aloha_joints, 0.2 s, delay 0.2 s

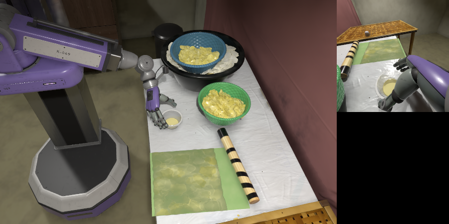R joints -88 66 22 -52 -60 157, 215 541 62, 21 61 -76, 87 -47 -13, 93, tips 15 -9 121, 21 103 119, 4 104 123, -13 106 119, -28 101 99. Torso joints 664. Camera 923 441 920, -64 9 -76, 15 99 -2
[-1.529, 1.155, 0.022, -0.912, -1.054, 2.739, 1.00, 0.015, -0.009, 0.121, 0.021, 0.103, 0.119, 0.004, 0.104, 0.123, -0.013, 0.106, 0.119, -0.028, 0.101, 0.099, 0.664]

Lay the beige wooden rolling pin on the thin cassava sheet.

[-1.512, 1.244, 0.008, -0.805, -1.111, 2.541, 1.00, 0.015, -0.009, 0.122, 0.021, 0.102, 0.120, 0.004, 0.104, 0.123, -0.013, 0.105, 0.119, -0.028, 0.100, 0.099, 0.664]
